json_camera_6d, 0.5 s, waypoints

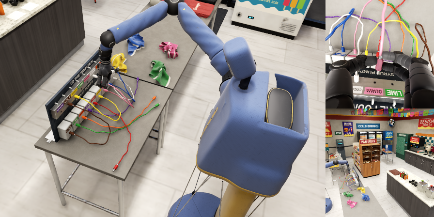R -366 -154 1925, -14 69 71, -27 67 -69, 8, tips 0 -16 157, 15 13 159, -15 16 160. Base. Camera 1547, 8 -70 -71
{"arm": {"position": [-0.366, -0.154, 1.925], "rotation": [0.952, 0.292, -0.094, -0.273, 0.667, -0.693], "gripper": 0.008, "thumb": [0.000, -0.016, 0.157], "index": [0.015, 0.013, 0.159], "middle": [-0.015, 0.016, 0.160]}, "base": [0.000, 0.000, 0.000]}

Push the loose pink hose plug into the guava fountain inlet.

{"arm": {"position": [-0.443, -0.150, 1.972], "rotation": [0.944, 0.319, -0.087, -0.289, 0.668, -0.686], "gripper": 0.000, "thumb": [0.000, 0.006, 0.142], "index": [0.015, -0.005, 0.149], "middle": [-0.015, -0.006, 0.147]}, "base": [0.000, 0.000, 0.000]}
